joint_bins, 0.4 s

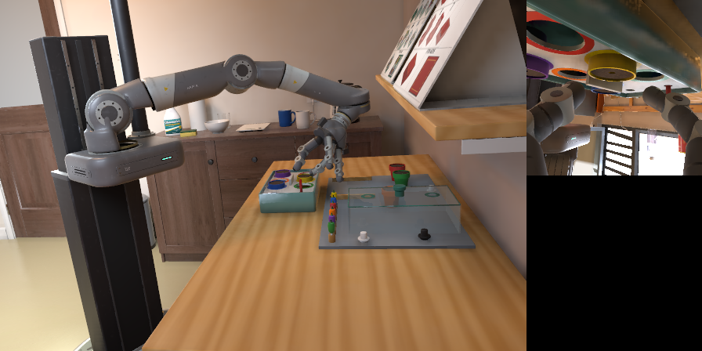R joints -64 75 -14 40 -64 151 6, 390 447 92, -22 -73 -64, 96 -27 -3, 59, tips 0 -42 176, 30 123 159, 0 40 178, -30 124 157. Torso joints 702. Base. Camera 1184 -564 422, -67 69 -26, 73 68 -9

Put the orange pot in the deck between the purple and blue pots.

127 118 134 138 133 84 130 103 128 128 128 128 128 128 128 128 128 128 128 128 128 128 128 128
